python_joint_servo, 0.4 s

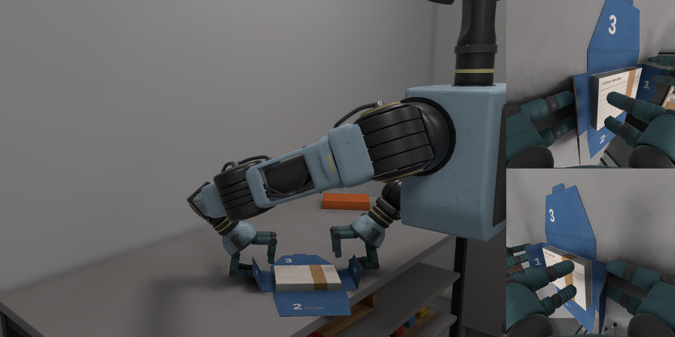R joints 60 64 -104 133 -160 41 51, 375 -100 26, 44 45 -78, -55 -55 -63, 36, tips 19 -26 111, 19 26 111, -19 26 111, -19 -26 111. L joints 67 15 -85 46 -68 86 -110, 486 52 25, -45 -44 -78, -56 -55 63, 37, tips 19 26 110, 19 -27 111, -19 -26 110, -19 26 111. Torso joints 703. Base. Camera -268 865 496, 68 -70 -20, -72 -70 -1
right.servo_j([1.055, 1.110, -1.819, 2.320, -2.791, 0.720, 0.888])
right.gripper.move(0.036)
right.move_thumb(0.019, -0.026, 0.111)
right.move_index(0.019, 0.026, 0.111)
right.move_middle(-0.019, 0.026, 0.111)
right.move_ring(-0.019, -0.026, 0.111)
left.servo_j([1.171, 0.262, -1.476, 0.799, -1.188, 1.499, -1.927])
left.gripper.move(0.037)
left.move_thumb(0.019, 0.026, 0.110)
left.move_index(0.019, -0.027, 0.111)
left.move_middle(-0.019, -0.026, 0.110)
left.move_ring(-0.019, 0.026, 0.111)
torso.move(0.703)
base.move(0.000, 0.000, 0.000)

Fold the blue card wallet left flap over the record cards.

right.servo_j([1.076, 1.046, -1.824, 2.272, -2.711, 0.767, 0.855])
right.gripper.move(0.037)
right.move_index(0.019, 0.026, 0.110)
right.move_middle(-0.019, 0.032, 0.110)
left.servo_j([1.165, 0.282, -1.501, 0.878, -1.230, 1.439, -1.876])
